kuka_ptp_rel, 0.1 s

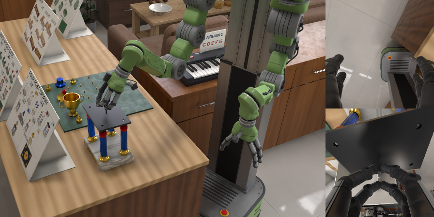R joints 0 16 17 97 116 130 69, 611 -267 1015, 42 -28 -86, 56 83 1, 0, tips 18 -8 147, 18 8 147, -18 7 146, -18 -4 146. L joints 10 -34 61 87 119 149 -161, 384 252 908, 0 0 -100, 0 -100 0, 126, tips 18 74 147, 18 -74 147, -18 -74 147, -18 74 147. Torso joints 760. Base. Camera 1532 731 1956, -65 -49 -58, -63 78 4

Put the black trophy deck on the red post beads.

R: PTP_REL {A1 -0.01, A2 -0.03, A3 -0.10, A4 0.01, A5 0.13, A6 -0.19, A7 0.17}
R: GRIP(0.0)
